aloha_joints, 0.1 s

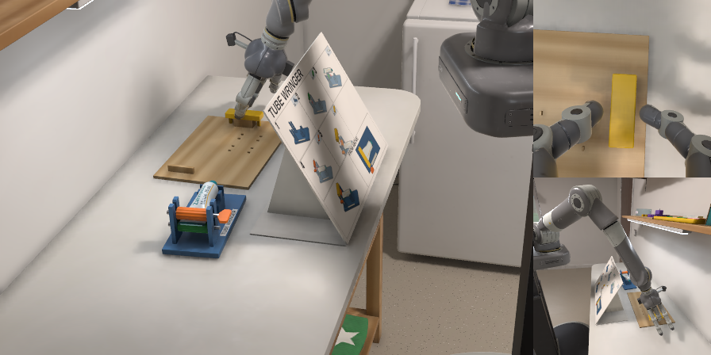R joints 66 60 15 90 10 12 36, 508 -521 63, 39 -15 -91, -37 -93 -1, 39, tips 0 -33 176, 30 120 161, 0 29 177, -30 120 161. Torso joints 881. Base. Camera 524 1407 911, -3 -88 -48, -100 6 -5
[1.150, 1.051, 0.266, 1.579, 0.172, 0.217, 0.625, 0.25, 0.000, -0.033, 0.176, 0.030, 0.120, 0.161, 0.000, 0.029, 0.177, -0.030, 0.120, 0.161, 0.881, 0.000, 0.000, 0.000]

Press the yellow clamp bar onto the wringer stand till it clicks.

[1.148, 1.077, 0.268, 1.565, 0.176, 0.199, 0.625, 0.26, 0.000, -0.033, 0.176, 0.030, 0.126, 0.156, 0.000, 0.031, 0.178, -0.030, 0.124, 0.157, 0.881, 0.000, 0.000, 0.000]
